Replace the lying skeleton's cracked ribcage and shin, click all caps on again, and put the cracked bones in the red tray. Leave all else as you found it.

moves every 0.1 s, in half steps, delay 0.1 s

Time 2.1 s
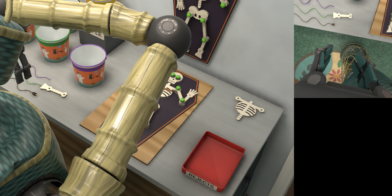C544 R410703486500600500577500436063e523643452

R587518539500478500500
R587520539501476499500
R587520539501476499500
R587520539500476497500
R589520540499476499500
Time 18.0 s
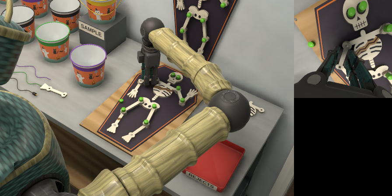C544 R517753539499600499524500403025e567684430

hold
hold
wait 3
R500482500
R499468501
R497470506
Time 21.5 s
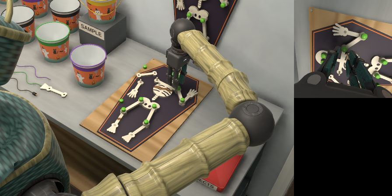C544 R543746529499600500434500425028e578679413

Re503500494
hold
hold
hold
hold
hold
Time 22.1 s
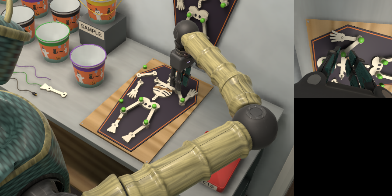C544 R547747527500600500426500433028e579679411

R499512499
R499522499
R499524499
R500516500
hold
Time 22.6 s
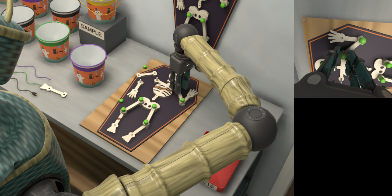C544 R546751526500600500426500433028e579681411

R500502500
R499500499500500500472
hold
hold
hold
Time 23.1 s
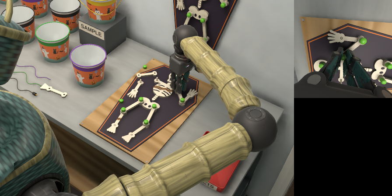C544 R546751526500600500426500433011e579681411

hold
hold
R500500500506500506500
R500500500512500511500
R501502499513500512500
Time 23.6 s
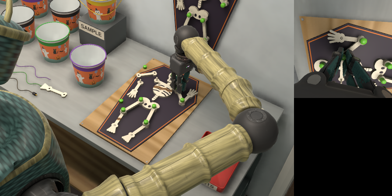C544 R546751526497600502426499433010e580682410

R501502499512500511500
R500502500507500507500
R500504500503500503500
hold
hold
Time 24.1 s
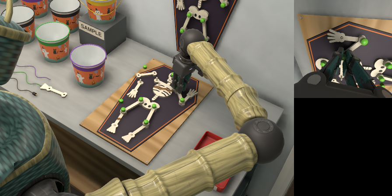C544 R547751526491599509426499433010e583685405

R499488499496500496500
R497474494490500490500
R485474472487500488500
R472486445487500488500
R466496417
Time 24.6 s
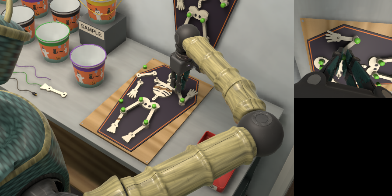C544 R544747522498600502426500433010e582680407

R459498401496500499500e527492440
R456506392e530500431
R457514395e528502430
R458528402e524508437
R463538415e520516447
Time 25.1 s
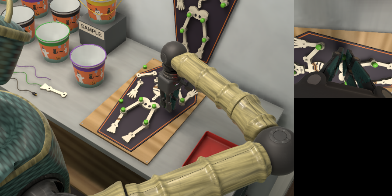C544 R534749495500600500426500433010e588677391

R476536444
R488522475499500501518
R496510493
hold
hold
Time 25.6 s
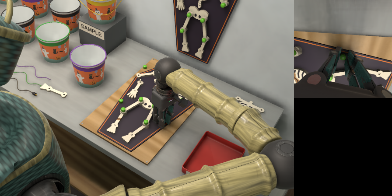C544 R529755485500600500426500433029e591680384

hold
hold
R500480500
R503460506
R515456519500506500500
R531464537500510500500
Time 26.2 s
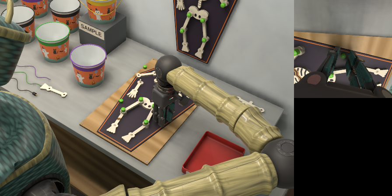C544 R530751486499600500426499433029e591678383

R545482557500514500500e492498526
R557494571500518500500e490510537
R561502575500520500500
R558502572501518499500
R545500554501514499500
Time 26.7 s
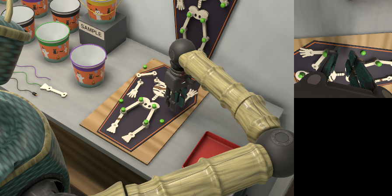C544 R542746501499600499417498444029e588677391

R529498536501510499500
R515500517
hold
hold
hold
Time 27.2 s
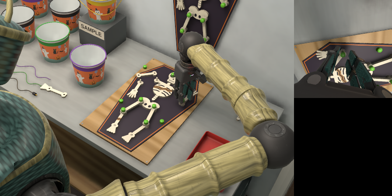C544 R549747509499600500413499451029e586677396

hold
hold
hold
R500512503
R500522503
R499524501
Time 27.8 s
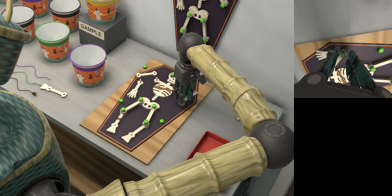C544 R549748510499600500413499451029e587677396

R500516500
R500508500
hold
R500500500500502500472
hold
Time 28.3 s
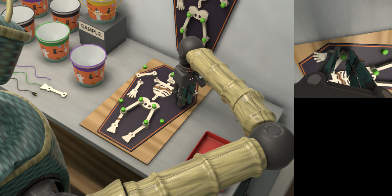C544 R549751510499600500413499451029e587679396

hold
hold
hold
hold
hold
hold
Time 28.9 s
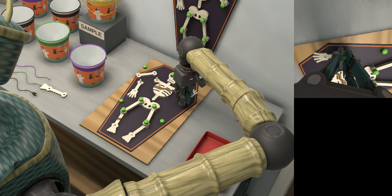C544 R549751510499600500413499452011e587679396

hold
hold
R499500501493500496500
R499500501487500493500
R497502503484500490500
R497502503486498492500
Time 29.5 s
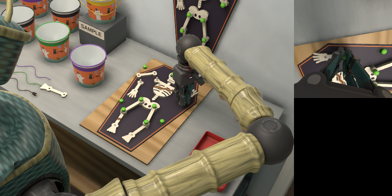C544 R549751510502600494412499452010e585678399

R499504501489498495500
R499504501496500499500
R500506500
hold
R500504500500500500500
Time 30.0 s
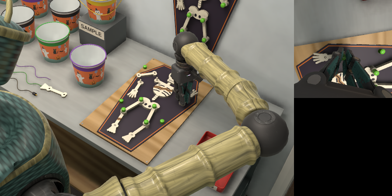C544 R549751510506599489413499451010e583676404

R500492497506500503500e508508486
R501480493513500507500
R502482474516500510500
R506492453514500508500
R507510438509500505500
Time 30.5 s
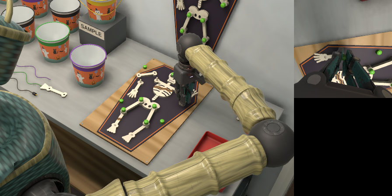C544 R550748506501600497413500451010e586677397

R508522436
R506530456
R501528479
R500522494
R500514500500500500517
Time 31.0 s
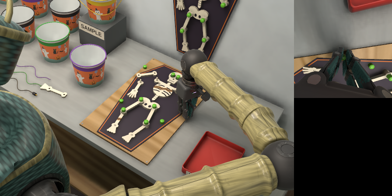C544 R551754495500600500413500451010e591680383

hold
hold
hold
hold
hold
R499480504500502500500
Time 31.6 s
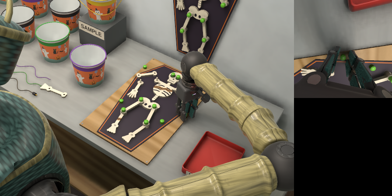C544 R551755495499600500413500451028e591680383

R497462511500506500500
R494462536500514500500e488486533
R490476562499524499500e480494558
R486488584499532499500
R485494588500536500500
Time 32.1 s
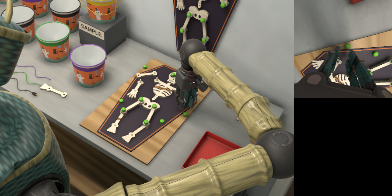C544 R550748505500600499407499463028e589678390

R489498570500530500500
R493500545501520499500
R496500521503510500500
R499500507
hold
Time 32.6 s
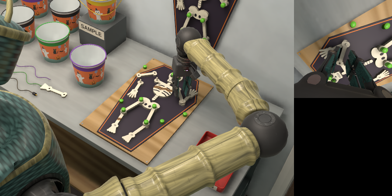C544 R548748518499600500402499482028e583677404

hold
hold
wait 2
R500512500
R499524499
R499526499
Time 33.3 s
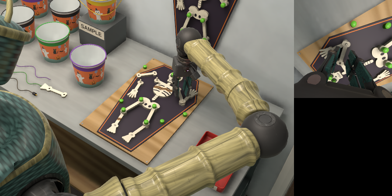C544 R548749518499600500402499482028e583678404

R500518500
R500508500
hold
R500500500500500500472
hold
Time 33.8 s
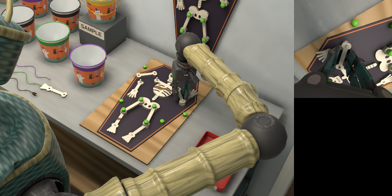C544 R548753518499600500402499482028e583680404

hold
hold
hold
hold
R500482500
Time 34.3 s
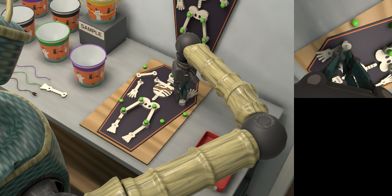C544 R548753518499600500402499482011e583680404

R499466499
R496470496
R491486489
R478498468e511502477
R463506443e516502466
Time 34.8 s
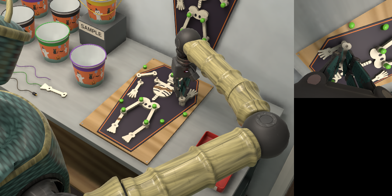C544 R547748516499600500402499482011e583677403

R455520432e517504461
R456534436e516514466
R471534458
R487522479499500501517
R496510493
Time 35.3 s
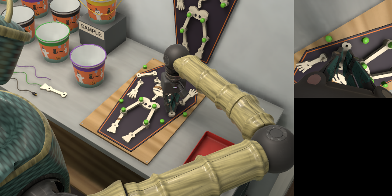C544 R537754502500600500402500482011e587679394

hold
hold
hold
hold
R500480500
R500460500
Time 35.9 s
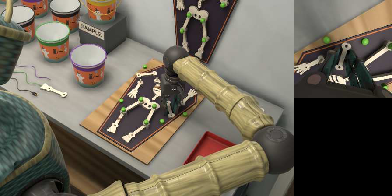C544 R537755501499600500402499482028e588680394

R499456501
R497466506500504500500
R493480521499518499500
R488494538499536499540
R483500556500552500540
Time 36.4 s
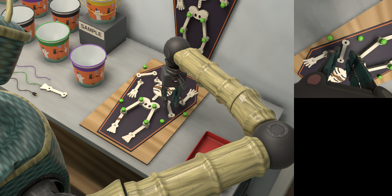C544 R536746503500600500401499488028e586674395

R482504565500564500540e472504561
R480516570500568500540
R480530570501564499519
R484528554501550499500
R488518536501534499500
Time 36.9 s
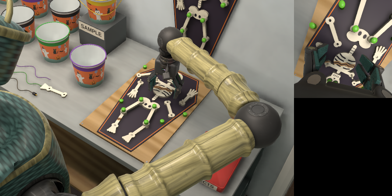C544 R532750520499600499410500543090e579675411

R495506517501518499500
hold
R500500500
hold
hold
hold
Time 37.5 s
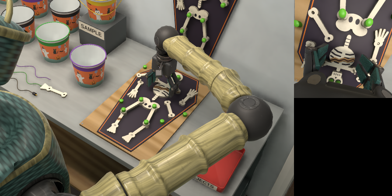C544 R530752525500600500418500557090e576676416

hold
R500510500
R500520500
R500520500
R500514500501500501493
R500508503
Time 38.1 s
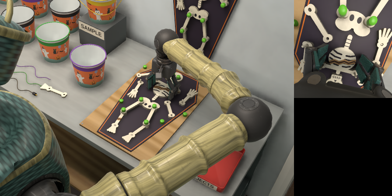C544 R530756525500600500418500557090e576677416

R503502506
hold
hold
R500500500500500500460
R500500500499500499460
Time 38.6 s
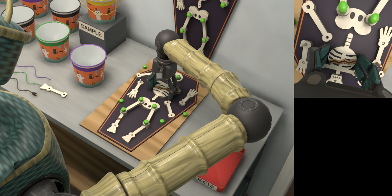C544 R531756526499600500418499557080e576678416

R500500500499500499490
R500502500500500500490
R500502500500500500490
hold
hold
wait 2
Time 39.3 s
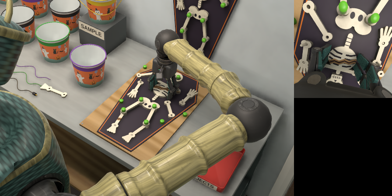C544 R531756526500600500418500557076e576678416

R500482500
R500460500
R503448497e501478493
R508450491e507482484
R526470478
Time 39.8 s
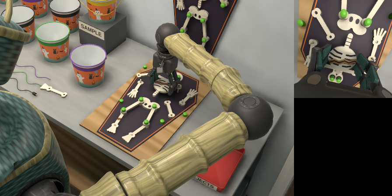C544 R531748525500600500418500557076e576675415

R547490462
R564500448
R574500440
R575498439e536508424
R575498439e534508424
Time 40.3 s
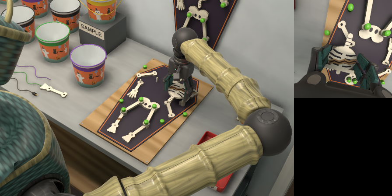C544 R547746513500600500418500557076e583673402

R576506437
R576514437
R574530440
R569544445
R553548456
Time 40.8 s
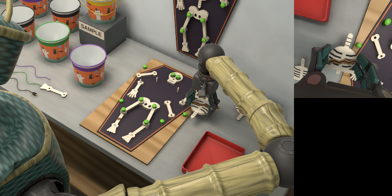C544 R565749498500600500418500557076e591675382

R533540471500498500500
R515526487e505520486
R503514497500500500514
R499506501
hold
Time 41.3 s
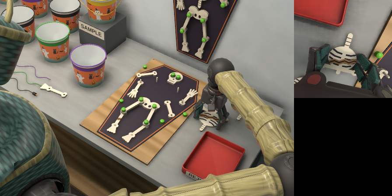C544 R574759491499600500418499557090e594680374

hold
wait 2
R504478501
R513456504
R539436515
R566430527499502499500
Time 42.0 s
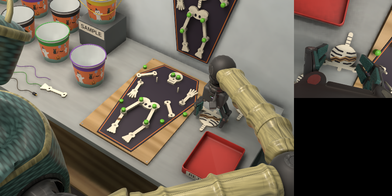C544 R575754492499600500418499557090e594678374

R587440536499504499500
R597458537e492496531
R601478539500502500500
R597494537500502500500
R576500531501502499500
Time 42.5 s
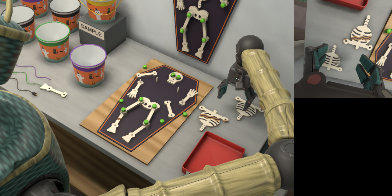C544 R595741499499600499419500558090e591675381

R549500519
R523500508500502497500
hold
hold
hold
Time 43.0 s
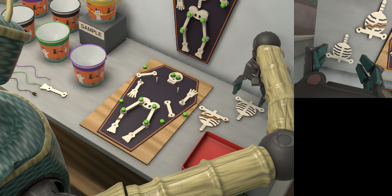C544 R610741505499600499420500560090e590676387

R500500500
hold
hold
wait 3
R500512500
R500526500
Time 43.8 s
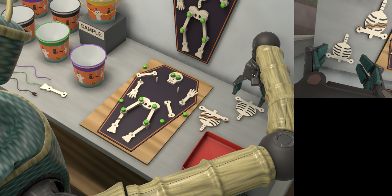C544 R610741505499600500420500560090e590676387

R500538500
R500540500
R499542499
R499540499
R499540499
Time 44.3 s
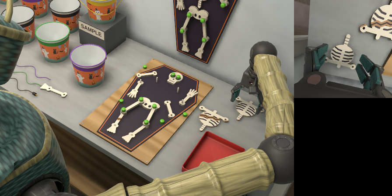C544 R610752505500600499420500560090e590680387

R500532500
R500522500
R499514501501500499493
R500506503
R502500504
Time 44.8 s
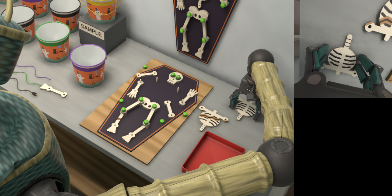C544 R610758505500600500420500560089e590683387

R502498504
hold
R500500500
R500500500500500500460
R500500500500500500460
R500498500500500500460
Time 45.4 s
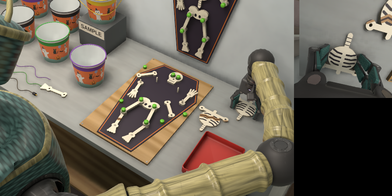C544 R611759505500600500420500560080e590683388

R499498499500500500460
R499500499500500500490
R499500501500500500490
R499500501500500500490
hold
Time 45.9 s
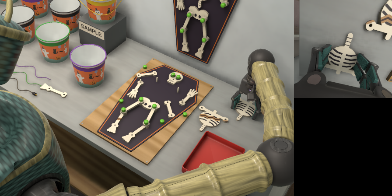C544 R611759505500600500420500560076e590683388

hold
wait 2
R483480503
R463458509500498500500e499486501
R434438517
R411438523
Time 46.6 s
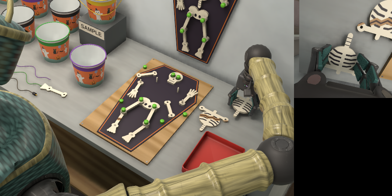C544 R605753507500600500419500559076e590682388

R400458526
R399484528499498501500
R397498526
R397500526
R397500526501498501500
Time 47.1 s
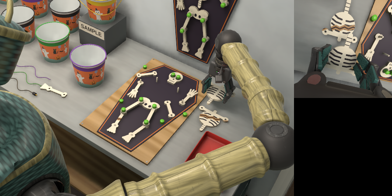C544 R578746514500600500419500559076e587675394

R397500526e484498537
R399500525e483504541
R397502526499498501500
R397506526
R397512526
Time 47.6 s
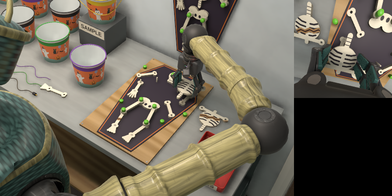C544 R550746521500600500418500557076e582674404

R409512523
R425510520501498501500
R452506512
R478504506
R494502500500500500500
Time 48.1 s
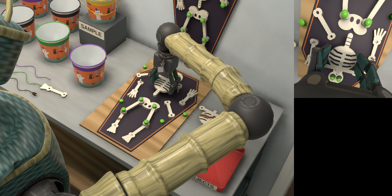C544 R531749526500600500417500556076e576674415

hold
R500498500
hold
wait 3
R500500500
R500502500500502500500
